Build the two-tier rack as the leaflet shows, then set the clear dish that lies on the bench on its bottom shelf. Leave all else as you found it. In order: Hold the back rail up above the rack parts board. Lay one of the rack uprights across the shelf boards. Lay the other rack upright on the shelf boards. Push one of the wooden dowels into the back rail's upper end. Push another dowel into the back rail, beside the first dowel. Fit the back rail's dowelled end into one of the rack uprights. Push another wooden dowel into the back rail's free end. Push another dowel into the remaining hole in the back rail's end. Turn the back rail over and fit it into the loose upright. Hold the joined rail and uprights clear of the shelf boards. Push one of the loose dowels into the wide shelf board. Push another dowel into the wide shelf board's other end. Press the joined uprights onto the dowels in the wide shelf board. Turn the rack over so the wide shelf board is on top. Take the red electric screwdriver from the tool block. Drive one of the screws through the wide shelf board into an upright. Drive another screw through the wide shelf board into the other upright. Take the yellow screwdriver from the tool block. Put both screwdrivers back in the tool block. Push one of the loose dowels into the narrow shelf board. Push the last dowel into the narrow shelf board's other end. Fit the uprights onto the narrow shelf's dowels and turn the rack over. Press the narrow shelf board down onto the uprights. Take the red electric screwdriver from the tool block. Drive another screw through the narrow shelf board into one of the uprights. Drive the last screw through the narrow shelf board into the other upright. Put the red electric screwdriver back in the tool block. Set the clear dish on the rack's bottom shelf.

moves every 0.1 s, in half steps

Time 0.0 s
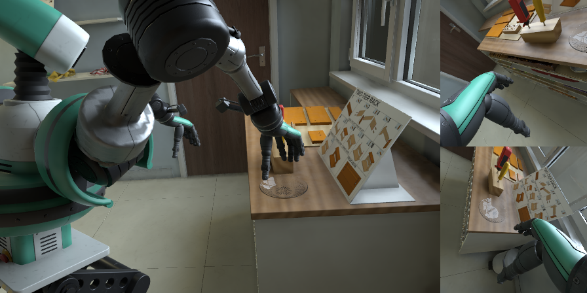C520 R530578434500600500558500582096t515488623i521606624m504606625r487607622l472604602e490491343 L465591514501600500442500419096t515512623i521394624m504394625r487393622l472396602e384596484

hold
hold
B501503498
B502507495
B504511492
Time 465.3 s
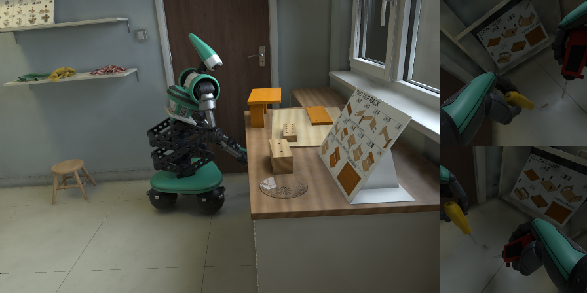C520 R545765818494592538596496526032t495521621i521564624m506572625r487578621l473568609e481663752 L540762857515597484401516505016t515469623i524435626m505442624r490457556l478458550e448662882

B518503500
B511502500
hold
hold
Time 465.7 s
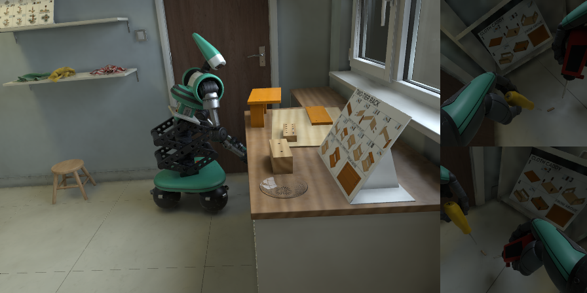C520 R549765820494592538596496526032t495521621i521564624m506572625r487578621l473568609e486663754 L545762859515597484401516505016t515469623i524435626m505442624r490457556l478458550e453662884

hold
R501502507 L502508496
R501508514t516549481i499480492r501493499 L505520493
R502510519 L507524492
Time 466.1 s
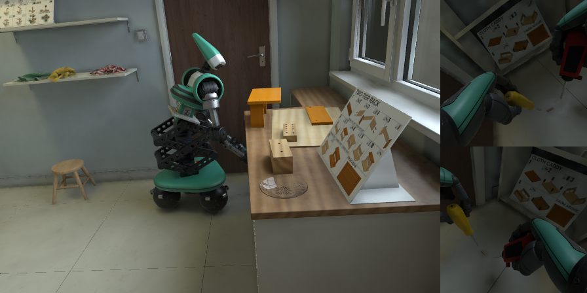C520 R549766821494592538596495526032t495521621i521564624m506572625r487578621l473568609e486663756 L545764858515597484401516505016t515469623i524435626m505442624r490457556l478458550e455662883

R502512519 L504524492
R501512520 L502524496
R502512519 L500524497
R503514516 L500522497
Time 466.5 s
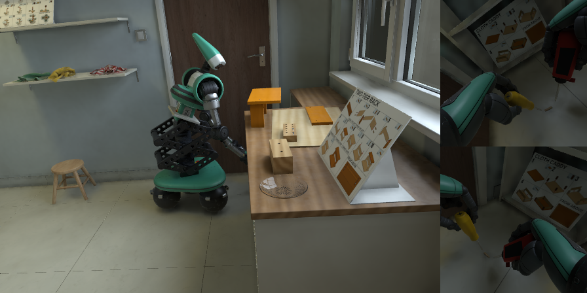C520 R550769825494592538596495526033t496521622i522564624m506572625r487578621l473568609e488663764 L546769857515597484401516505016t515469623i524436626m505442624r490457556l478458550e463662878

R500516513 L499518498
R501518507
R500520503 L500502500
R500518500
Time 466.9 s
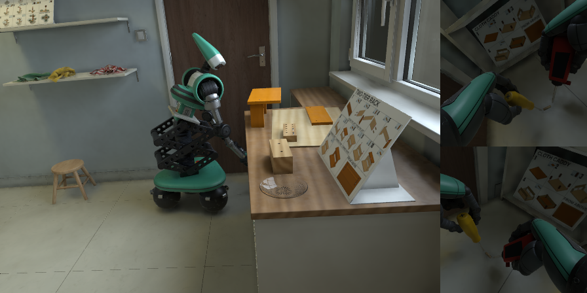C520 R550773827494592538596495526033t496521622i522564624m506572625r487578621l473568609e493662772 L546772857515597484401516505016t515469623i524436626m505442624r490457556l478458550e467661876

R498514501
hold
hold
hold
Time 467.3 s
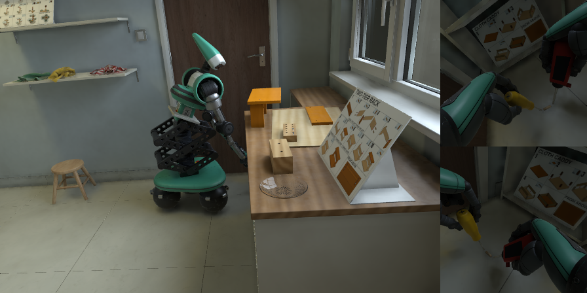C520 R550775827494592538596495526033t496521622i522564624m506572625r487578621l473568609e497660777 L546772857515597484401516505016t515469623i524436626m505442624r490457556l478458550e467661875

R500500500
hold
hold
R500498500
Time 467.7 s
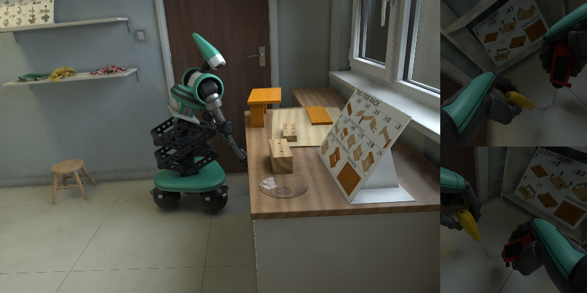C520 R550776827494592538596495526033t496521622i522564624m506572625r487578621l473568609e498660778 L546772857515597484401516505016t515469623i524436626m505442624r490457556l478458550e467661875

hold
hold
L502498499
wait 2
Lt505458478
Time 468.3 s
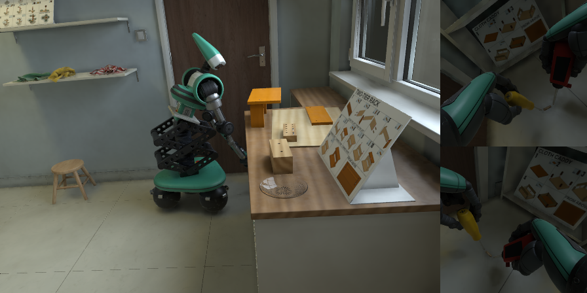C520 R550776827494592538596495526033t496521622i522564624m506572625r487578621l473568609e497660778 L546772857515597484401516505016t515469623i524436626m505442624r490457556l478458550e467661875

Rt517549480
R502496499 L500496500
R502490499 L500490500
R502486499 L500486503
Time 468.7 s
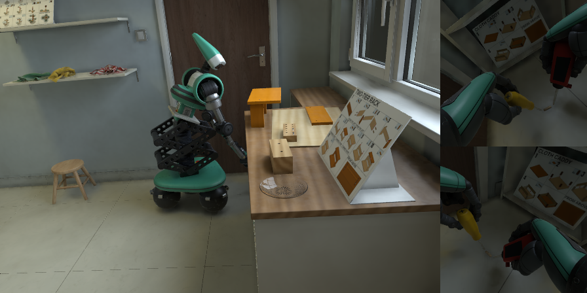C520 R550775827494592538596495526033t497520622i522564624m506572625r487578621l473568609e495661775 L546771857515597484401516505016t514470623i524436626m505442624r490457556l478458550e466661876

R500484500 L498484501
R500486503 L500488500
hold
hold
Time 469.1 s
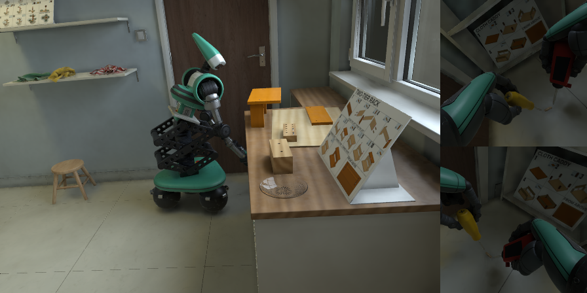C520 R550773827494592538596495526033t497520622i522564624m506572625r487578621l473568609e491662771 L546769857515598484401516505016t514470623i524436626m505442624r490457556l478458550e462662878

hold
R497498500 L497496500 B501500500
R492498499 L492496499 B504499500
R486498498 L484500500 B507499500
